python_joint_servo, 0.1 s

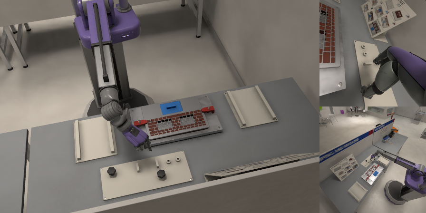R joints 9 84 222 32 -62 -60, 814 -26 105, 0 1 -100, 75 66 1, 46, tips 15 3 122, 15 92 122, 7 36 86, -9 31 78, -18 32 70. Torso joints 701. Base. Camera 1583 -179 1283, -62 20 -76, 36 93 -4
arm.servo_j([0.162, 1.463, 0.222, 0.562, -1.087, -1.047])
arm.gripper.move(0.046)
arm.move_thumb(0.015, 0.003, 0.122)
arm.move_index(0.015, 0.092, 0.122)
arm.move_middle(0.007, 0.036, 0.086)
arm.move_ring(-0.009, 0.031, 0.078)
arm.move_little(-0.018, 0.032, 0.070)
torso.move(0.701)
base.move(0.000, 0.000, 0.000)

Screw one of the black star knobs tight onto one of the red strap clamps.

arm.servo_j([0.229, 1.462, 0.239, 0.569, -1.100, -1.090])
arm.move_thumb(0.015, 0.002, 0.122)
arm.move_index(0.015, 0.091, 0.122)
